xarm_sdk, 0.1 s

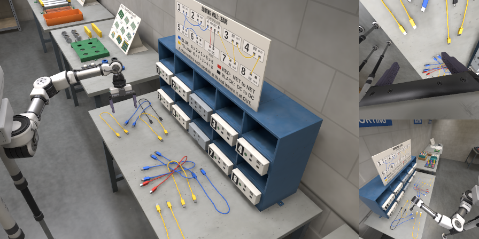R 715 255 197, 2 -35 -94, 100 4 1, 110. Base. Camera 545 -1099 1173, 26 74 -62, 94 -34 0
arm.set_servo_cartesian([714.9, 254.7, 196.6, 179.6, 20.4, 92.0])
arm.set_gripper_position(850)
base.move(0.0, 0.0, 0.0)

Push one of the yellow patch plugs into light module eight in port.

arm.set_servo_cartesian([715.4, 254.4, 196.1, 179.6, 20.3, 92.0])
base.move(33.0, -30.9, 1.7)
